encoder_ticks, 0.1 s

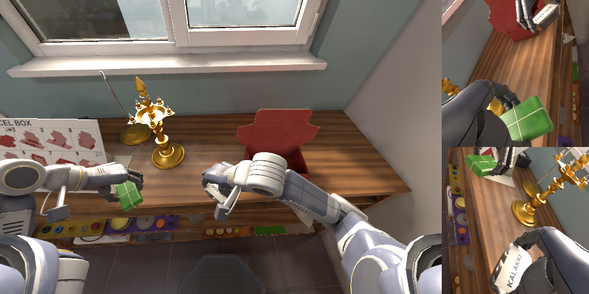R joints 28 43 -75 128 37 -93 25, 329 10 153, 0 0 -100, 64 77 0, 80, tips 15 -2 125, 23 95 127, 6 90 126, -10 43 56, -22 42 51. L joints 101 47 -72 122 82 -96 -38, 327 290 153, 0 0 -100, -65 76 0, 53, tips 15 -12 124, 24 -80 125, 7 -81 125, -10 -43 55, -22 -42 51. Torso joints 595. Base. Head 0 50. Camera 110 0 632, 64 0 -77, 0 -100 0
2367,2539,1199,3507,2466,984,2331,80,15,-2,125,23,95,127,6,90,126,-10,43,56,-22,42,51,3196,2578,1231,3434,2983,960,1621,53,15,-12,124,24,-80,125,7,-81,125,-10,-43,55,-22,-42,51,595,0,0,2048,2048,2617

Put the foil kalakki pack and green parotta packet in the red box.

2366,2540,1199,3507,2466,984,2332,64,15,8,127,23,93,127,6,80,125,-10,43,56,-22,42,51,3196,2578,1232,3433,2984,960,1621,38,15,-28,123,23,-74,125,6,-74,124,-10,-43,55,-21,-41,51,595,-1,-53,2047,2048,2617
